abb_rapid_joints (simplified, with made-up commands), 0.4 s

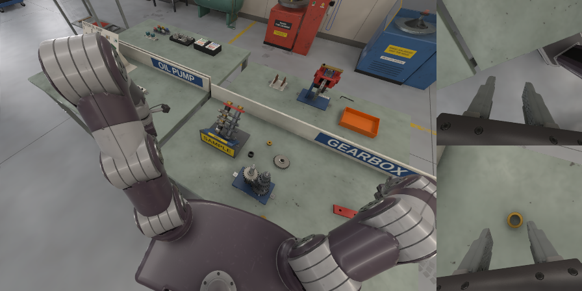R joints 44 60 36 43 -39 22 -115, 448 -629 887, 12 -44 -89, -96 -27 0, 56. L joints 40 24 -6 127 -1 36 93, 312 401 1103, -1 0 -100, -73 -68 1, 44. Torso joints 818. Base. Camera 9 21 1681, 52 17 -83, 31 -95 0
T_ROB_R: MoveAbsJ [43.6,60.5,35.5,42.9,-38.7,21.9,-115.3], v10, fine, tool0;
T_ROB_R: g_MoveTo 55.6;
T_ROB_L: MoveAbsJ [40.1,23.6,-5.7,126.6,-0.8,35.9,93.5], v10, fine, tool0;
T_ROB_L: g_MoveTo 44.4;
Set_torso [818.0];
Set_base [0.0,0.0,0.0];

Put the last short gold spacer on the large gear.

T_ROB_R: MoveAbsJ [45.8,73.2,26.7,36.8,-34.4,22.9,-121.2], v150, fine, tool0;
T_ROB_R: g_MoveTo 39.5;
